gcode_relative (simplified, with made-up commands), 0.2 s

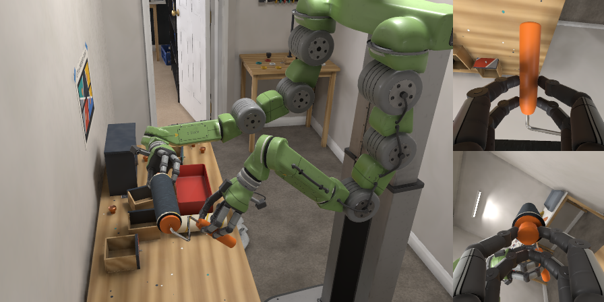R 603 42 324, 7 100 1, 48 -2 -88, 23, tips 19 -19 146, 18 19 146, -18 5 141, -18 -5 141. L 519 161 239, 61 -5 -79, 8 100 0, 21, tips 19 18 145, 18 -18 146, -18 -19 146, -18 18 146. Base. Camera 763 1011 938, -28 -83 -48, -95 31 1

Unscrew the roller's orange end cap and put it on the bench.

T1 G91 G1 X4.9 Y-0.3 Z-5.7 A-1.9 B-24.7 C0.5 S7.5
T2 G91 G1 X0.0 Y0.0 Z0.0 A0.0 B0.0 C0.0 S6.2
